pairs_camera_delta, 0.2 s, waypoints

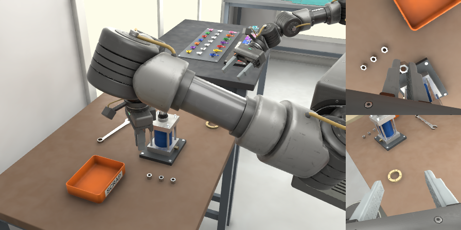R 218 -154 1204, -69 70 -18, -60 -42 68, 66. L -92 82 933, 0 85 53, -37 -49 79, 12. Base. Camera 658, 0 -85 -53

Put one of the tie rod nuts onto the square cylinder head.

R: position x=+0 y=+0 z=+0 rotation rx=+0.0 ry=+0.1 rz=+0.0 | L: position x=+10 y=-54 z=+2 rotation rx=-0.1 ry=-23.2 rz=-14.3 grip=-12 | base forward=+0 left=+0 turn_left=+0.0
